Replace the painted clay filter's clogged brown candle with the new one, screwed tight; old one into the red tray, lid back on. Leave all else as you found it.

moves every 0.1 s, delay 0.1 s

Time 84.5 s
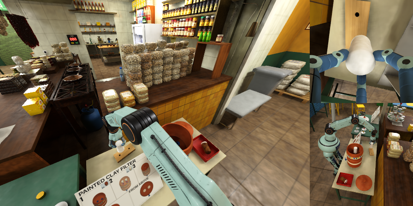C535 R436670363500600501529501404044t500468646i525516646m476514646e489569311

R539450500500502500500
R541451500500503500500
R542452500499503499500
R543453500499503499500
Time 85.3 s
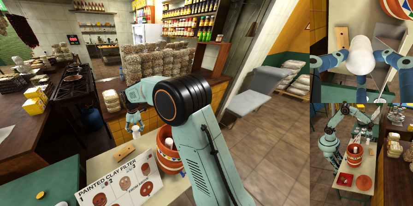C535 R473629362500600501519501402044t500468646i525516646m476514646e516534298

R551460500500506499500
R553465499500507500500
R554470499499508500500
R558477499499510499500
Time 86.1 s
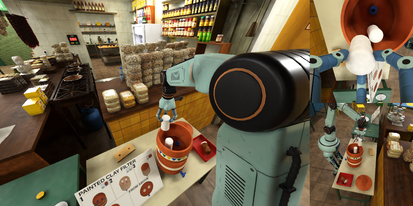C535 R522607360499600500492500400044t500468646i525516646m476514646e539519281

R548505499500510499500
R537505499500508499500
R526505499499505499500
R513502499
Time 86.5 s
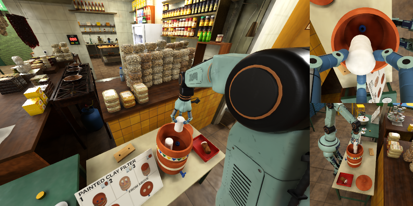C535 R541609359499600500479500402044t500468646i525515646m476514646e544518278

R504500500500501499500
hold
R499500500
hold
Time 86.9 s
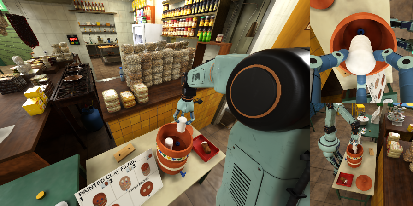C535 R543610359500600500477500403044t500468646i525515646m476514646e544518278

hold
R500508500
R500518500
R500530500
R500539500
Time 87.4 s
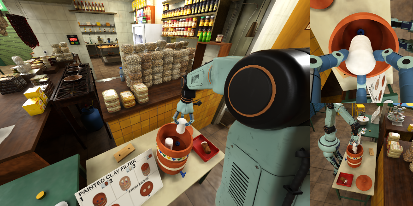C535 R543614359500600500477500403044t500468646i525515646m476514646e544518280

R500545500
R500545500
R500541499
R500534499
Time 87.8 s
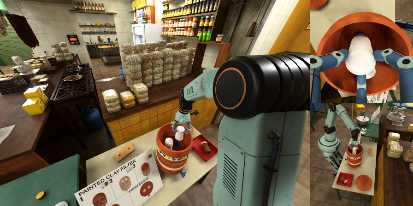C535 R543633359500600499477499403044t500468646i525515646m476514646e544522288

R500523500
R501516499
R501509499
R500504500
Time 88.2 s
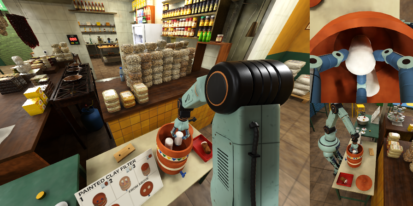C535 R543645359500600500477500403044t500468646i525515646m476514646e544525295

hold
hold
R500502500500512500500
R500501500500527500500
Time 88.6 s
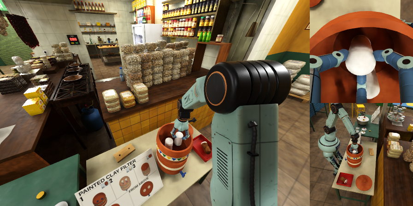C535 R543645359500600500477500403044t500468646i525516646m476514646e544525295

R500501501500540500500
R500501501500550500500
R501501500500555500500
R501501500500554500500
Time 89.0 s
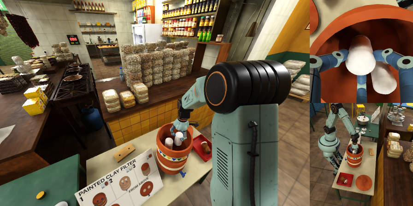C535 R543645359500600500428500430044t500468646i525515646m476514646e544525295

R501501500500555500500
R501501500500555500500
R501501500500555500500
R501501499500556500500
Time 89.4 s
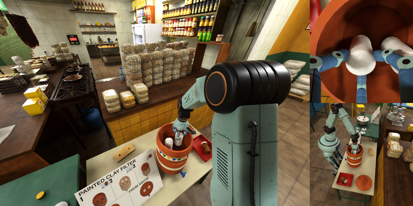C535 R543645360500600501400500504044t500468646i525516646m476514646e544525295

R501501499500556500500
R501501499499555500500
R501501498499554500500
R500501498500555500500
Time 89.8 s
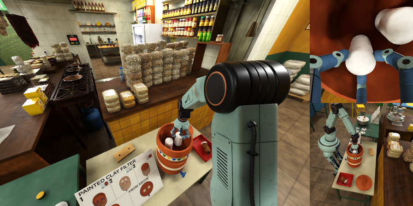C535 R543646360500600500436500577044t500468646i525516646m476515646e544525295

R500501498500556499500
R500501498500555499500
R500501498500554500500
R499501498500555500500
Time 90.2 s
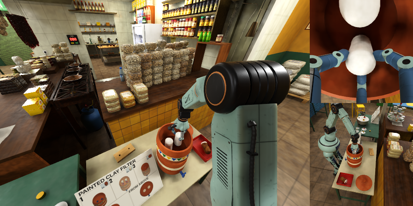C535 R544646360500600500513500599044t500468646i525516646m476515646e544525295

R499501498500556500500
R499501498500554500500
R499501499500555500500
R499501499500554500500
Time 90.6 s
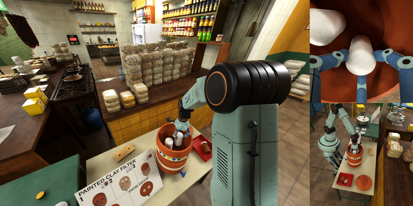C535 R544646360500600501582500557044t500468646i525516646m476515646e544525295

R498501499500555500500
R498501499499555500500
R498500500499555500500
R498499500500555500500
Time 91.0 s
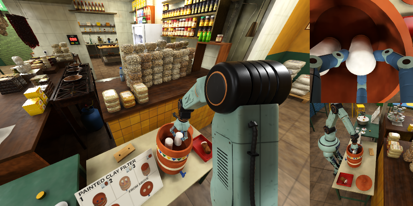C535 R544646359500600500598500479044t500468646i525516646m476515646e544525295

R499499500500555499500
R499498500500554500500
R499498500500544500500
R499498501500532500500
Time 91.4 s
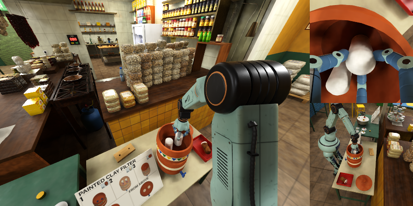C535 R543646359500600500551500414044t500468646i525516646m476515646e544525295

R499497501500518500500
Ri468479479m530482482
hold
hold
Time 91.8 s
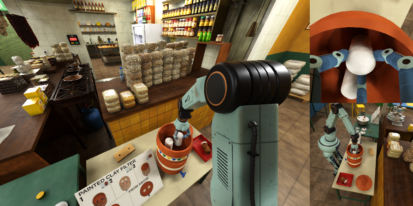C535 R543646359500600500522500402044t500468646i525516646m476515646e544525295

R500499500t500514495i482489492m516490493
R500499500500498500500t500501500i499500500m501500500
R500496500500487500500t500498500i502501500m498501500
R501492500500474500500t500497500i503501500m497502500
R501490500500461500500
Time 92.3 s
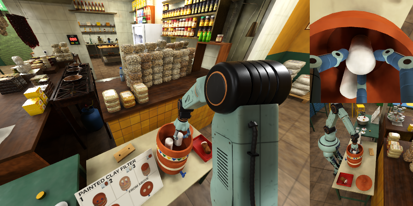C535 R543645359500600500530500405048t500466647i527517646m474516646e544525295

R501492500500452500500
R501496500500447500500i502501500m497501500
R500499501500446500500m497501500
R500500501499447500500m497501500
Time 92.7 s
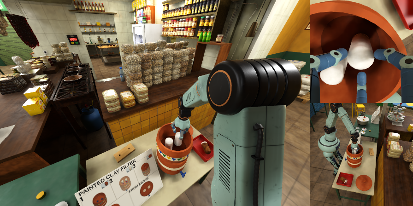C535 R544642359500600500584500445052t500465646i529518646m472517646e544524293

R500500501499446500500i501500500
R500500501500446501500
R500500500500446501500
R500500500500446500500i501500500
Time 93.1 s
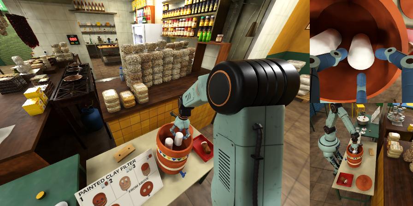C535 R544642359500600500597500523055t500465646i530518646m470518646e544524293

R499500500500446500500
R499500501499447500500
R500500501499446500500
R500501500500446500500
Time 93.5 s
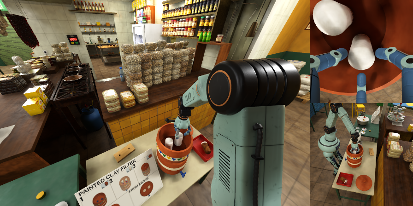C535 R543642360500600500549500587055t500465646i531518646m469518646e544524293

R499500500500447501500
R499500500500447500500
R500500500500447500500
R499500499499446500500
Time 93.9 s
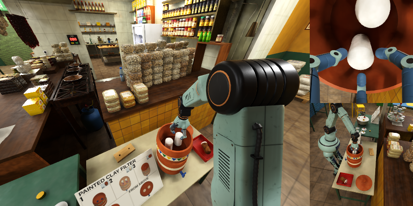C535 R543642360500600500470500595055t500465646i531518646m469518646e544524293

R499500499499447500500
R500500500500447500500
R500501500500447500500
R500503499500447500500
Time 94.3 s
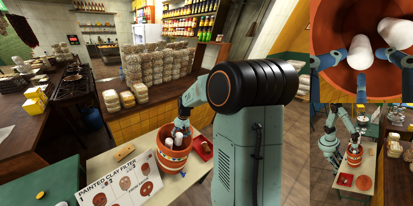C535 R543642359500600500410500543055t500465646i531518646m469518646e544524293

R500505499500448501500
R500507499500456500500
R500508500500467500500t500504500i496498500m504498500
R500506500500482500500
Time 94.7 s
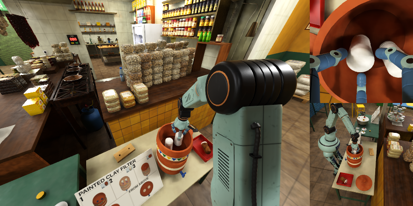C535 R543644359500600500405500470055t500465646i531518646m469518646e544525294

R500504500t500499500m504498500
Rt500498500i496498500m504498500
Ri496498500m499500500
Ri496498500
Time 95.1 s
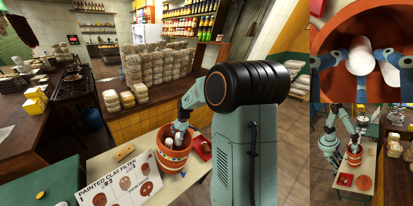C535 R543646359500600500411500455050t500465646i527516646m473516646e544525295

Rt500506499i494496498m507496498
R500500500500502500500t500517495i482489492m520488492
R500500501500512500500t500526490i471483483m531482483
R500500501500525500500t500527489i468482481m532481481
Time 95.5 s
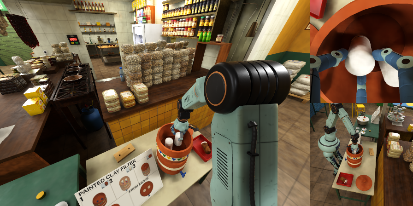C535 R543646359500600500409500459045t500466646i525514646m475515646e544525295

R500500500500539500500t500526489
R500500500500549500500m530481482
R501500501500554500500
R501500500500554500500
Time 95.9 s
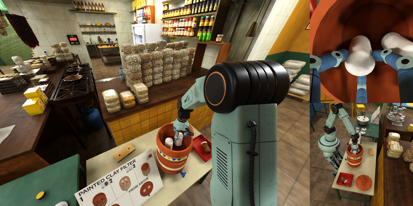C535 R543646359500600500402500519044t500467646i524514646m475515646e544525295

R501500500500554500500
R501500500500553500500
R501500500500555500500
R501500499500553500500
